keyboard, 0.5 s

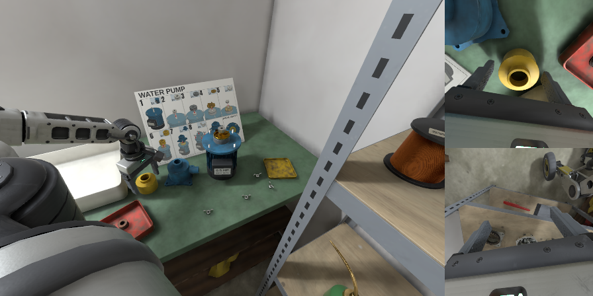R 338 473 -394, 0 100 0, -78 0 63, 110. L -272 484 415, 0 100 0, -45 0 -89, 88. Base. Head 39 39. Camera 519, 0 63 78, 100 0 0

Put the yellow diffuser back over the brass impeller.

L> a1 f7 x40
